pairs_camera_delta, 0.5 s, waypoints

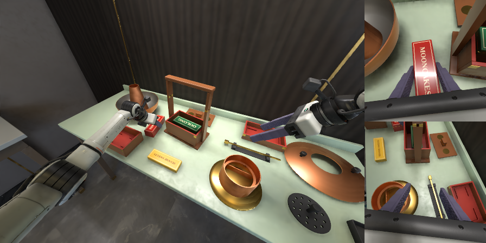R 294 41 460, -38 35 86, 75 -43 51, 80. L -165 19 749, 18 28 94, 95 21 -25, 56. Base. Head -6 40. Camera 525, 0 -76 -64

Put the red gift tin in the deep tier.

L: position x=+0 y=-14 z=-12 rotation rx=+0.0 ry=+0.0 rz=+0.0 grip=-11 | base forward=+0 left=+0 turn_left=+0.0
